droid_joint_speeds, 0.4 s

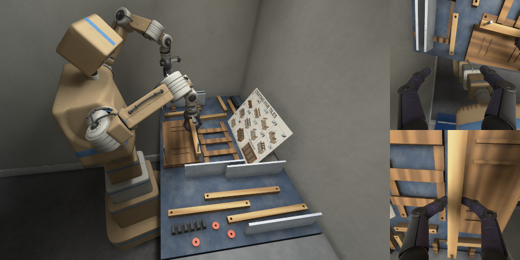R joints 115 -6 -127 80 -56 25 11, 440 -74 106, 7 -2 -100, -97 24 -8, 22, tips 0 -19 147, 0 19 146. L joints 142 19 -121 98 -72 45 -107, 384 204 291, 0 0 -100, 0 -100 0, 100, tips 0 59 146, 0 -58 147. Torso joints 479. Base. Camera 131 -798 821, 30 67 -68, 92 -39 2

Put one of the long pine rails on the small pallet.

[-0.06, -0.01, -0.02, -0.02, 0.02, -0.04, 0.00, 0.95, 0.000, 0.000, 0.000, 0.000, 0.000, 0.000, 0.00, 0.00, 0.00, 0.00, 0.00, 0.00, 0.00, 0.21, 0.000, 0.000, 0.000, 0.000, 0.000, 0.000, 0.000, 0.000, 0.000, 0.000]
